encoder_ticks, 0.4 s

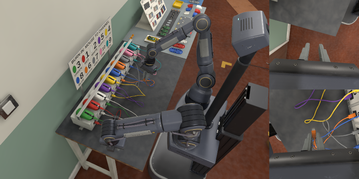R joints -2 24 11 109 -18 48 -50, 433 -129 146, 5 19 -98, 96 -28 0, 11. L joints 12 7 -17 94 -11 72 -105, 372 425 237, 1 -9 -100, -98 -19 0, 26. Torso joints 498. Base. Camera 147 739 1187, 24 -57 -79, -91 -41 2
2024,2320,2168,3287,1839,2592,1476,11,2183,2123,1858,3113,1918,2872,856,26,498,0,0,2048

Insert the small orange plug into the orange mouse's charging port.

1978,2333,2045,3234,1831,2543,1810,0,2183,2123,1858,3113,1918,2872,856,26,498,0,0,2048
